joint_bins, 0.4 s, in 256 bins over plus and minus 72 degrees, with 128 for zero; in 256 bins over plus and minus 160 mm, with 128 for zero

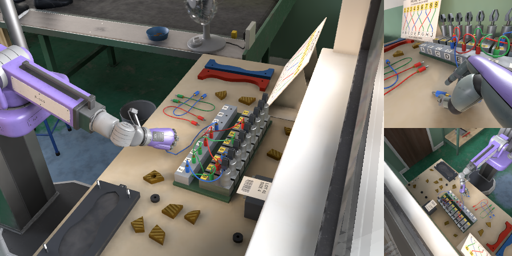R joints 6 75 30 62 -60 -34, 613 130 33, -15 69 -70, 96 28 6, 9, tips 15 27 122, 15 67 123, 6 37 87, -8 31 78, -18 32 70. Torso joints 590. Base. Camera 1186 -884 962, -34 72 -61, 92 40 -4

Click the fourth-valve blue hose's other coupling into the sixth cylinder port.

126 124 129 130 132 125 9 127 130 128 128 126 128 128 128 127 127 128 128 128 128 128 128 128 128 128
